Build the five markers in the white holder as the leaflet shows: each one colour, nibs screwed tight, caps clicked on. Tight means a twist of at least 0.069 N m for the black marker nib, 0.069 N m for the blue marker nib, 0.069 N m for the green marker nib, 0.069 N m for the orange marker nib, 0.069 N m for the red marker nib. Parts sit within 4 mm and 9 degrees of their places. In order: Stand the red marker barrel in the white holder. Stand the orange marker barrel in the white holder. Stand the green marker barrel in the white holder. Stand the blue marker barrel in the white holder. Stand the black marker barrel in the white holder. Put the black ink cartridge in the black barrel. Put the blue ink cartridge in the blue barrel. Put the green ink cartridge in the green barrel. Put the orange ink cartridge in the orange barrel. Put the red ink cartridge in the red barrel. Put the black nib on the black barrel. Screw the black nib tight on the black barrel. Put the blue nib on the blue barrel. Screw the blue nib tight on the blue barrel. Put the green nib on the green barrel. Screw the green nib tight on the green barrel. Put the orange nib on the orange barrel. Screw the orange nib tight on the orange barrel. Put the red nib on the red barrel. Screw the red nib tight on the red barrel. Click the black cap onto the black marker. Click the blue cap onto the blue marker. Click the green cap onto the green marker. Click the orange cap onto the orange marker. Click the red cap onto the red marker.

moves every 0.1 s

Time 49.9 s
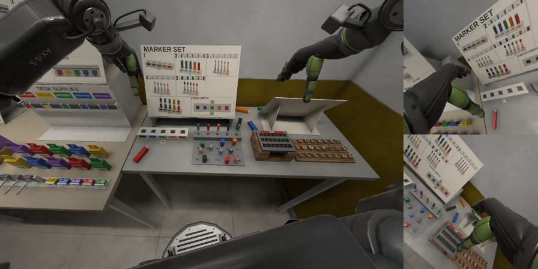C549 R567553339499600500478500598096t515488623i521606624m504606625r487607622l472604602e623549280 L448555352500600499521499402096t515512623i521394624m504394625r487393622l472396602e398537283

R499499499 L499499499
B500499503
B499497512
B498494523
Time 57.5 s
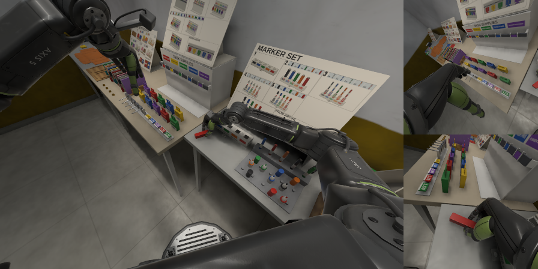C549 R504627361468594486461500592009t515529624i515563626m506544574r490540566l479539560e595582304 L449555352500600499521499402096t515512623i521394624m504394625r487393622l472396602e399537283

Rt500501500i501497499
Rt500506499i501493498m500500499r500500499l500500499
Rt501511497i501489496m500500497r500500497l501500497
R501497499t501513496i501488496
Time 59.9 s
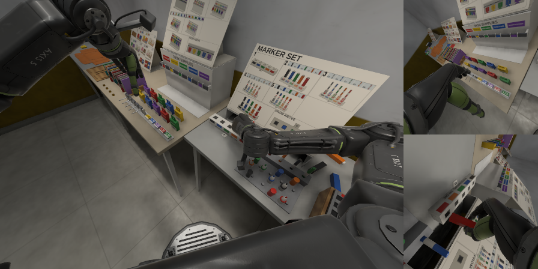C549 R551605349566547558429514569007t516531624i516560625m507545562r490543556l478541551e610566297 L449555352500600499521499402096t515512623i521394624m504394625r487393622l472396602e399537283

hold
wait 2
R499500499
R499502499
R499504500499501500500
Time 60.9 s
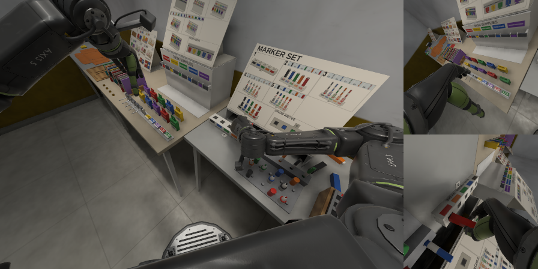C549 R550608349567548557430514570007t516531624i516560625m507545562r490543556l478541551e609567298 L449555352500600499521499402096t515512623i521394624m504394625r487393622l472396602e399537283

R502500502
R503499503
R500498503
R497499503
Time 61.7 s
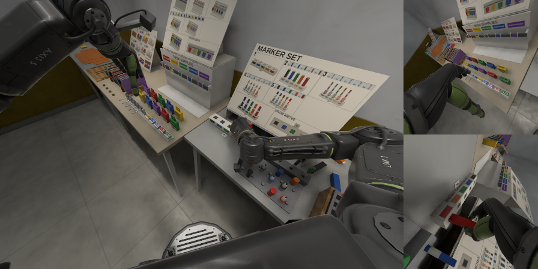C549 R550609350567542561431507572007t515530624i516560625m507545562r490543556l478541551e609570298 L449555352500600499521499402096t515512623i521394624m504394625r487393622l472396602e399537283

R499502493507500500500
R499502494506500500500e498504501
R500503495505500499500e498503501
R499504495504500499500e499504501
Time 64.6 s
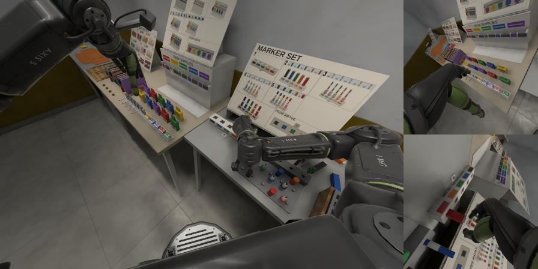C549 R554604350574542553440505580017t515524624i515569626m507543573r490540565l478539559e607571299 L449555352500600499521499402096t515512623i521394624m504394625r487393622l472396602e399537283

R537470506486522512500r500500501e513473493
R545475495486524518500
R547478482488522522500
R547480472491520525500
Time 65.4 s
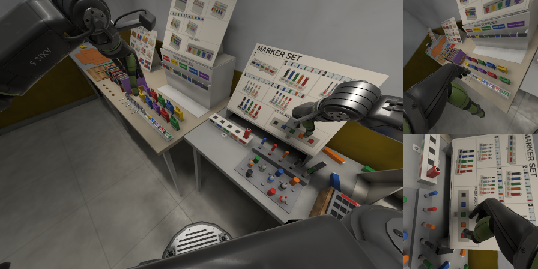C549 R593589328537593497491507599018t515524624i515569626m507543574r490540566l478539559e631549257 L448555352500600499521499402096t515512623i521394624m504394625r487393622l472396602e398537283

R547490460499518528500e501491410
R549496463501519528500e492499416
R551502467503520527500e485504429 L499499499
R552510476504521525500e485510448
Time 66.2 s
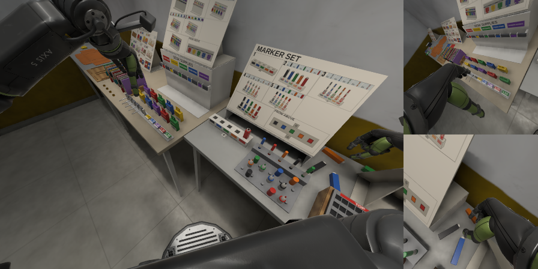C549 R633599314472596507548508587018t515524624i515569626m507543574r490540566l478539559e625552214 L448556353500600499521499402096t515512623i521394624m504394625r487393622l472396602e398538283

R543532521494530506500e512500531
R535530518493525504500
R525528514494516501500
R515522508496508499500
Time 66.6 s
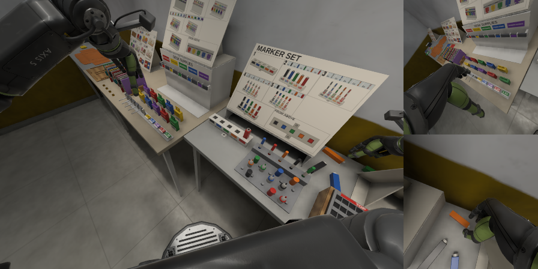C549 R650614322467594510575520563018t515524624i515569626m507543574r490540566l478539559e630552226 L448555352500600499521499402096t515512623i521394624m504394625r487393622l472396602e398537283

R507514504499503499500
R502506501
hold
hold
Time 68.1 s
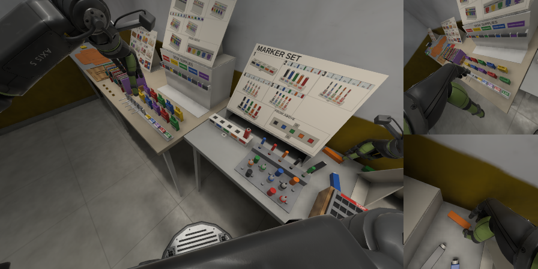C549 R650620323468594510576519562018t515524624i515569626m507543574r490540566l478539559e630552229 L448555352500600499521499402096t515512623i521394624m504394625r487393622l472396602e398537283

R496519501
R497515500500500500500t500504500i500494500
R497509500
R498504500t500504500i500494500
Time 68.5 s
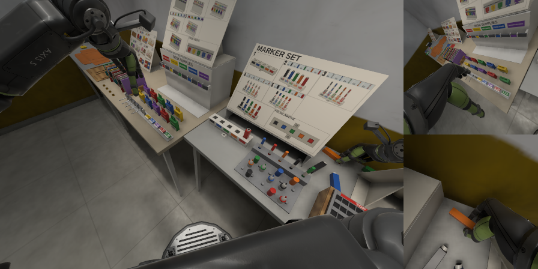C549 R649627323468594510576520562012t515527624i515565626m507543574r490540566l478539559e631552232 L448555352500600499521499402096t515512623i521394624m504394625r487393622l472396602e398537283

Rt500504500i501494500
Ri501494500
Rt499500500i500498499
Rt500505499i500494498m499500499r500500499
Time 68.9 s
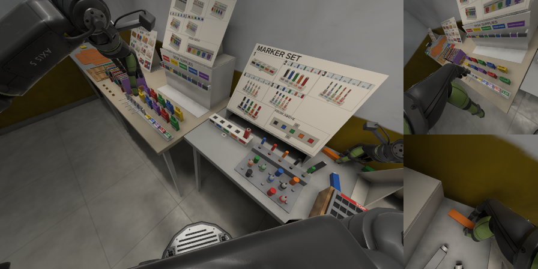C549 R649627324468594510576520562010t515527625i516561626m507543574r490540566l478539559e631552232 L448555352500600499521499402096t515512623i521394624m504394625r487393622l472396602e398537283

Rt501511497i501490496m500500497r500500497l501500497
Rt502514496i502488496
R499496499m500500497r500500497
R501484498i502488496m500500497r500500497l501501497
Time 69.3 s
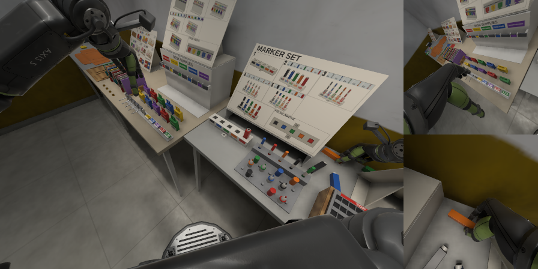C549 R649626323468594509576520562008t515529624i516560625m507544571r490540562l479539556e631552232 L448555352500600499521499402096t515512623i521394624m504394625r487393622l472396602e398537283

R504470497m500500497e499501492
R505454497m500500497r500500497e499501490
R505443497499499500500m500500497r500500497l500500498e499497493 Le500500500
R504439497499498499500e499495497 Le501501501
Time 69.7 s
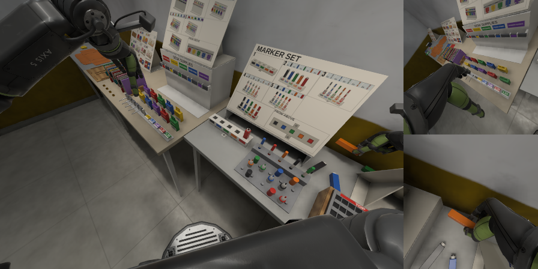C549 R652605323468594509576520562008t515529624i516560625m507544567r490540559l479540553e630552228 L448556352500600499521499402096t515512623i521394624m504394625r487393622l472396602e398537283

R502438497499497498500m500500497r500501498l500500498e500495501 Le501502501
R497437497498495497500e501495506
R491439498497493496500e502494511 Le500499500
R481442499496489493500m500501498r499501499l500501499e502494514
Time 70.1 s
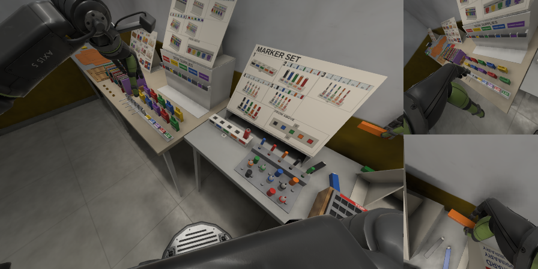C549 R651582322472596505572518567008t515529624i516560625m507544565r490541558l479540552e630550230 L448556352500600499521499402096t515512623i521394624m504394625r487393622l472396602e398538283

R469447500494485491500
R455461502492481488500
R444478503491478486500r500501499l500501500
R437492504490476485500
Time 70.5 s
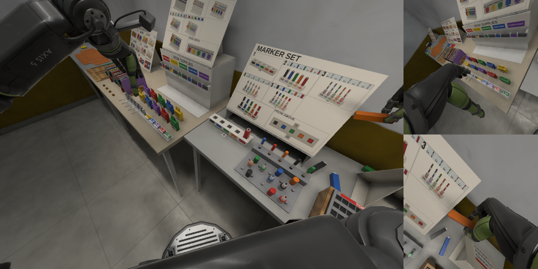C549 R630564322494599487551514585008t515529624i516560625m507545563r490542556l478541551e631547238 L448555352500600499521499402096t515512623i521394624m504394625r487393622l472396602e398538283

R434500504490476485500
R434504505490475485500
R438504506491476485500
R457503505494483490500
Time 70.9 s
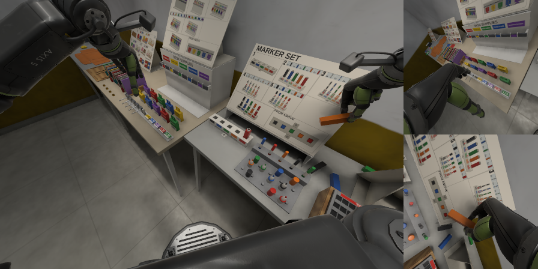C549 R605566324523594476522518596008t515529624i516560625m507545563r490542556l478542551e631547255 L448556352500600499521499402096t515512623i521394624m504394625r487393622l472396602e398538283

R477501503497491495500
R487501501498495497500
R489500501498496497500
R488499502498495497500
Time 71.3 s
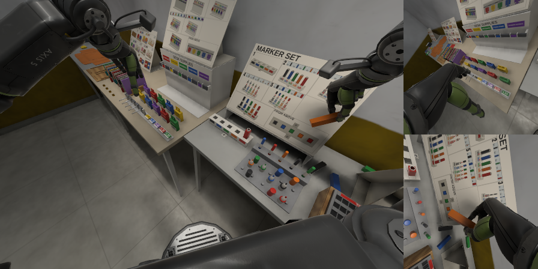C549 R599567325530592475516521597008t515529624i516560625m507545563r490542556l478542551e629549264 L448555352500600499521499402096t515512623i521394624m504394625r487393622l472396602e398538283

R487500503498495497500
R487500502499495497500
R488501502499495497500e497498510 Le500500499
R488500501498496497500e497494508 Le500499499
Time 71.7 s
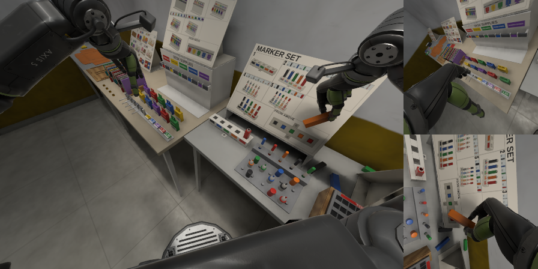C549 R594568326536590476509523597008t515529624i516560625m507545563r490542556l478542551e628550270 L448556352500600499521499402096t515512623i521394624m504394625r487393622l472396602e398538283

R488499501498496497500e495493508
R487499502499495497500e495494510
R472501508503489491500e490492522
R453503516508482484500e481488538
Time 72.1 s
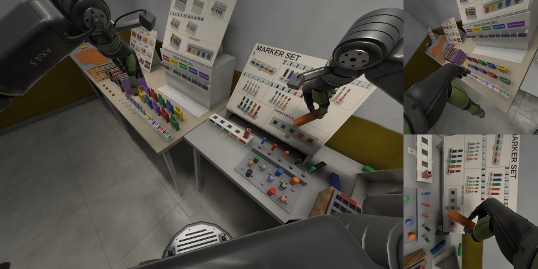C549 R585568330549585483498520598008t515529624i516560625m507545563r490542556l478542551e625546277 L448555352500600499521499402096t515512623i521394624m504394625r487393622l472396602e398537283

R444505522510478480500
R445506525510478480500
R448509527511478480500e466490542
R453512528511478481500t503512497r500501499e465491535
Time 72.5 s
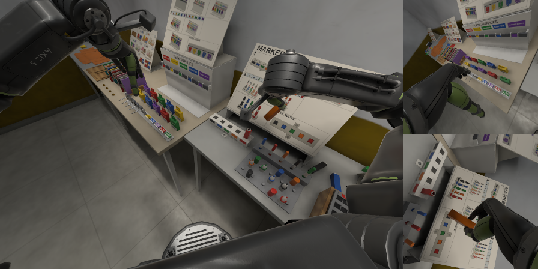C549 R565570341571569512473511596008t515530624i516560625m507545563r490542556l478542551e611541297 L448556352500600499521499402096t515512623i521394624m504394625r487393622l472396602e399537283

R457520527510479482500e468501531
R461532525509480483500e470510527
R469544520508484487500e475518521
R478552515506489490500e480525517
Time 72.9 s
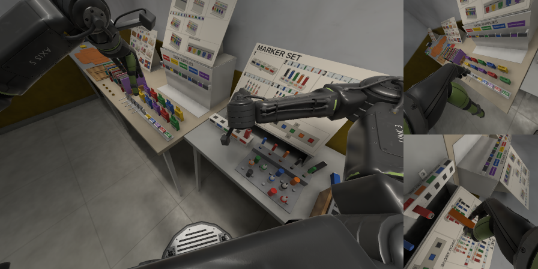C549 R548583353578546542449508585008t516529624i516560625m507545563r490543556l478542551e597544309 L449555352500600499521499402096t515512623i521394624m504394625r487393622l472396602e399537283

R488549508503493494500e486524511
R495540503501496498500e491519506
R499527501
R500516500501500500500
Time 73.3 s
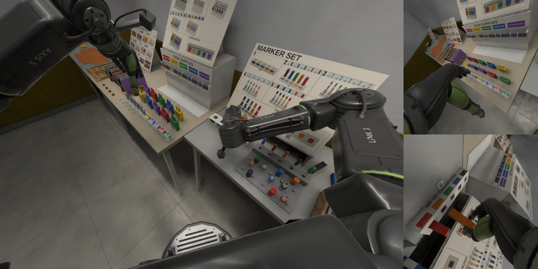C549 R544602356577540549443509582008t517529624i516560625m507545563r490543556l478542551e592553313 L449555352500600499521499402096t515512623i521394624m504394625r487393622l472396602e399537283

R500507499
hold
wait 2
R500499499
Rt500513497
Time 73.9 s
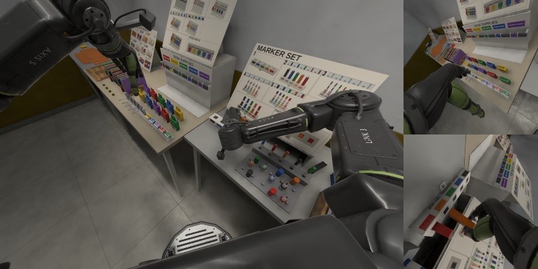C549 R544603356577540549444509582008t517529624i516560625m507545563r490543556l478542551e592554313 L449555352500600499521499402096t515512623i521394624m504394625r487393622l472396602e399537283

hold
hold
hold
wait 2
R501499498
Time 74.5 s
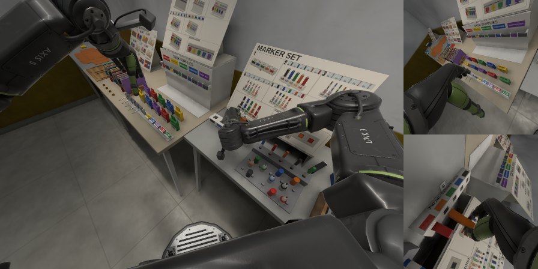C549 R544603356577540549444509582008t515530624i516560625m507545563r490543556l478542551e592554313 L449555352500600499521499402096t515512623i521394624m504394625r487393622l472396602e399537283

hold
hold
hold
R500500500500499500500
R500502500502498501500
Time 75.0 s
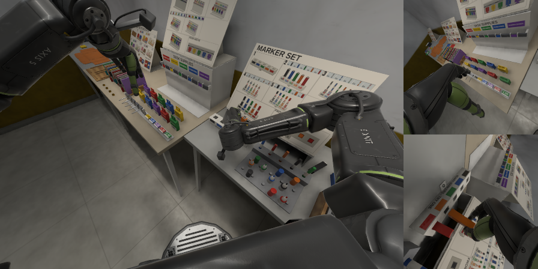C549 R544603356577540550443509582008t515530624i516560625m507545563r490543556l478542551e592554313 L449555352500600499521499402096t515512623i521394624m504394625r487393622l472396602e399537283

R501503500503498501500
R501504499503498501500
R500504499502498501500
R499503499501499501500
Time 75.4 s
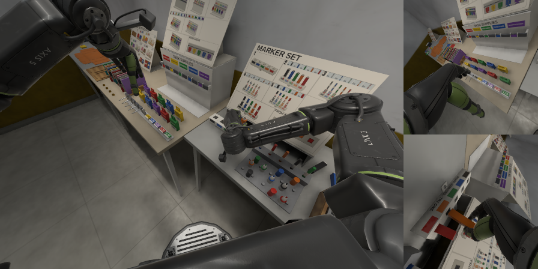C549 R544606356575539553440505580008t515530624i516560625m507545563r490543556l478542551e594556312 L449555352500600499521499402096t515512623i521394624m504394625r487393622l472396602e399537283

R500502500
R502500501
R504499501
R505499499
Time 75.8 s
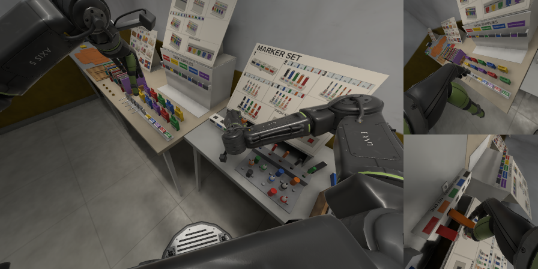C549 R545606357575540553440504580008t515530624i516560625m507545563r490543556l478542551e595556311 L449555352500600499521499402096t515512623i521394624m504394625r487393622l472396602e399537283

R504499497
R501500497500500497500
R497502498500500494500
R494502499500500492500
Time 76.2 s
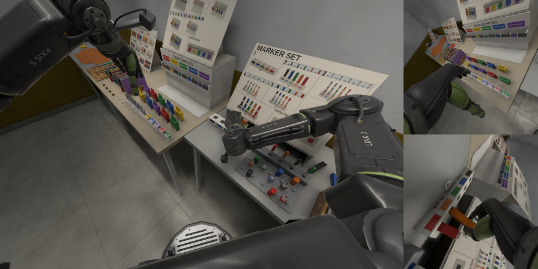C549 R546607357576536554440507580008t516530624i515561625m507545563r490543556l478542551e594557312 L449555352500600499521499402096t515512623i521394624m504394625r487393622l472396602e399537283

R493502499500500492500
R494502499500500493500
R495502499500500494500
R496503499500500495500
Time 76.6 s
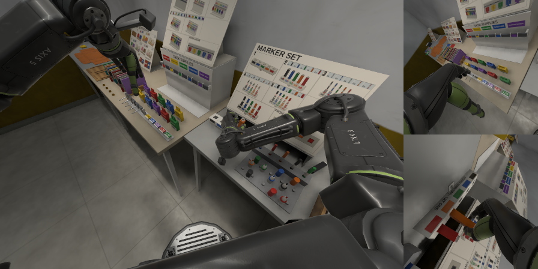C549 R543608357580528554441513580008t516530624i516561625m507545563r490543556l478542551e588558315 L449555352500600499521499402096t515512623i521394624m504394625r487393622l472396602e399537283

R496504499500500496500
R497504499500500497500
R499504499
R499504499e496499502
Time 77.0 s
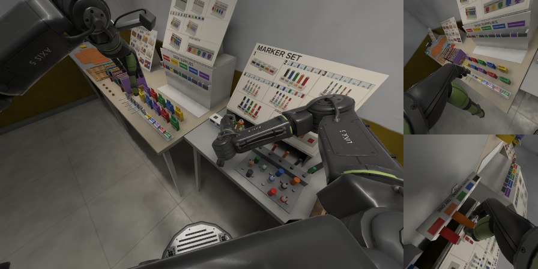C549 R542610357581524554442516580008t516530624i516561625m507545563r490543556l478542551e585560316 L449555352500600499521499402096t515512623i521394624m504394625r487393622l472396602e399537283

R500504499e496501501
R500504499e498504500
R500505499e499504500
R500505499e498504500
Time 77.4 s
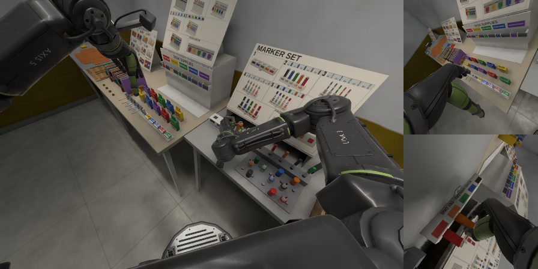C549 R542613357581524554442516580008t516530624i516561625m507545563r490543556l478542551e584561316 L449555352500600499521499402096t515512623i521394624m504394625r487393622l472396602e399537283

R500504499e498504500
R500504499e497501501
Re497500501
R500500499
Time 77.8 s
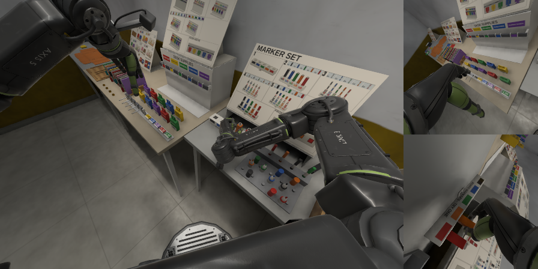C549 R542615357581524554442516580008t516530624i516561625m507545563r490543556l478542551e584561317 L449555352500600499521499402096t515512623i521394624m504394625r487393622l472396602e399537283

hold
R500499499
Rt502511497i502490497
Rt501504499i501496499
Rt500499500i500501500
Rt500497500i499503500
Rt500495500i499504500
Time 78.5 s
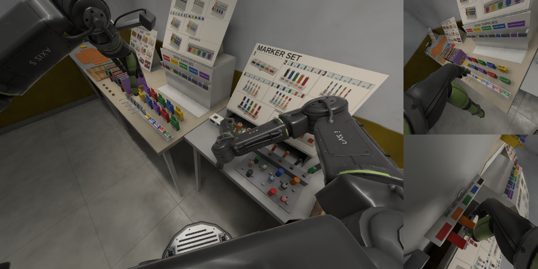C549 R542615357581524554442516580010t515528624i516562626m507545563r490543556l478542551e584561317 L449555352500600499521499402096t515512623i521394624m504394625r487393622l472396602e399537283

Rt500495500i500507500m500500502r500498504l501498502
Rt500498500i500505500m500499507l501497503
Rm500500505r500498507l500498505
R499498499m499500506
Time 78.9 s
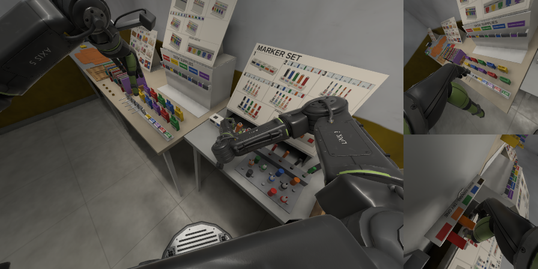C549 R542615357581524554442516580017t515524624i515569626m507544568r490541560l479539554e584561317 L449555352500600499521499402096t515512623i521394624m504394625r487393622l472396602e399537283

R494490495m500500502l501500503
R488478490m500500502r500500502l501500502
R490472485499503501500m500500502r500500502
R496472483498506503500r500500502l500500502e496487503
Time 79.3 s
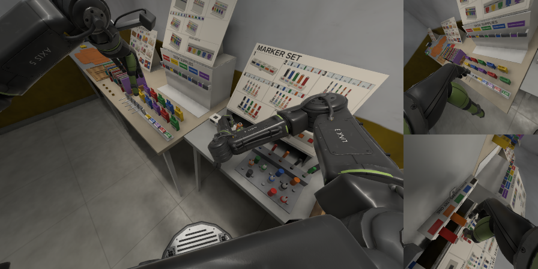C549 R539608353581525552443516581017t515525624i515569626m507544571r490541564l479539558e582559318 L449555352500600499521499402096t515512623i521394624m504394625r487393622l472396602e399537283

R499471482498507504500m500500502e490466505 Le501501501
R506472480497509506500m500500502e488450503
R524473476494515510500e510451493
R542476473491521513500e533463481
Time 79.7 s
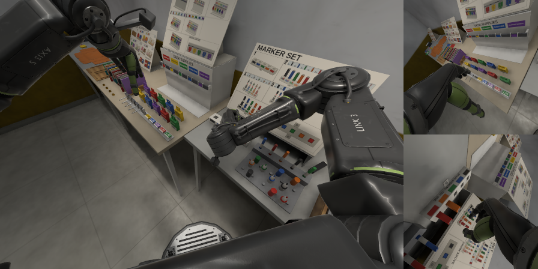C549 R544596344585537538454516588017t515525624i515569626m506544574r490541566l479539559e582541317 L449555352500600499521499402096t515512623i521394624m504394625r487393622l472396602e399537283

R553483474490524515500e551478471
R557490477489524515500e559495463
R557492478489523515500e559504456
R557493479490522515500
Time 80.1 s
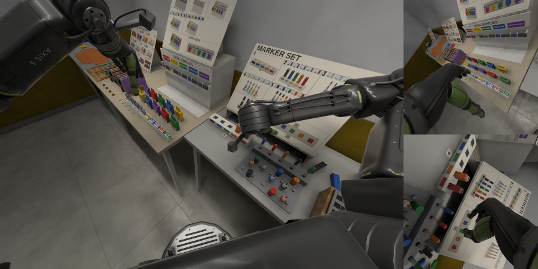C549 R567592332581559501483523596017t515525624i515569626m506544574r490541566l479539559e606537301 L449555352500600499521499402096t515512623i521394624m504394625r487393622l472396602e399537283

R558493479490523514500
R557492478490523514500
R557492478491522514500
R557493478493522514500
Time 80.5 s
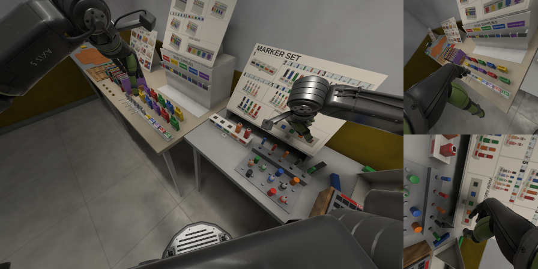C549 R592589322560572466509536593017t515525624i515569626m506544574r490541566l479539559e625546275 L448555352500600499521499402096t515512623i521394624m504394625r487393622l472396602e398537283

R558493477500523514500
R558492476508523513500
R557493475513523511500
R558493474516525511500e500527441
